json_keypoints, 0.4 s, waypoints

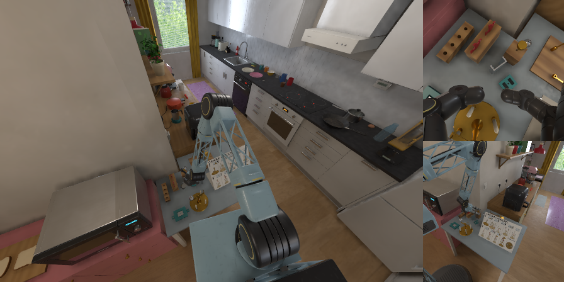R 587 235 200, 39 28 -88, 67 -74 6, 24, tips 0 -26 158, 30 119 162, 0 21 159, -30 119 162. Base. Camera 17 183 1240, 66 -17 -73, -25 -97 0
{"arm": {"points": [540.0, 201.2, 305.6, 572.6, 250.9, 199.1, 601.9, 218.1, 201.9], "thumb": [0.0, -25.9, 157.7], "index": [30.3, 118.5, 162.3], "middle": [0.0, 21.4, 159.3], "ring": [-30.3, 118.7, 162.2]}, "base": [0.0, 0.0, 0.000]}

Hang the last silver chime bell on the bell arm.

{"arm": {"points": [657.0, 196.4, 293.3, 663.2, 250.4, 184.1, 703.4, 234.5, 187.1], "thumb": [0.0, -25.6, 157.5], "index": [30.3, 124.3, 156.7], "middle": [0.0, 22.4, 160.3], "ring": [-30.3, 125.0, 157.2]}, "base": [0.1, 0.0, 0.000]}
